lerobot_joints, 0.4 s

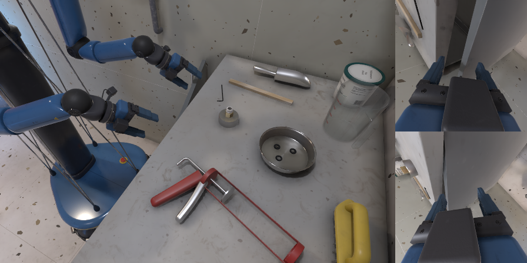R joints -29 -11 118 10 -58 78, 460 29 881, 59 49 -64, -49 -41 -77, 76. L joints 4 -15 123 -20 -64 -75, 481 310 884, 66 35 -67, -67 -14 -73, 77. Torso joints 664. Camera 841 -366 1460, -29 58 -76, 90 44 -1
{"right_j1.pos": -28.6, "right_j2.pos": -10.9, "right_j3.pos": 118.3, "right_j4.pos": 10.0, "right_j5.pos": -58.1, "right_j6.pos": 77.5, "right_grip.pos": 81, "left_j1.pos": 3.7, "left_j2.pos": -14.9, "left_j3.pos": 123.5, "left_j4.pos": -19.8, "left_j5.pos": -64.5, "left_j6.pos": -75.3, "left_grip.pos": 82, "t1.pos": 663.8}

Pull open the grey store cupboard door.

{"right_j1.pos": -28.7, "right_j2.pos": -11.3, "right_j3.pos": 118.6, "right_j4.pos": 10.0, "right_j5.pos": -58.0, "right_j6.pos": 77.6, "right_grip.pos": 81, "left_j1.pos": 3.8, "left_j2.pos": -15.0, "left_j3.pos": 122.5, "left_j4.pos": -19.9, "left_j5.pos": -63.5, "left_j6.pos": -74.9, "left_grip.pos": 82, "t1.pos": 664.3}
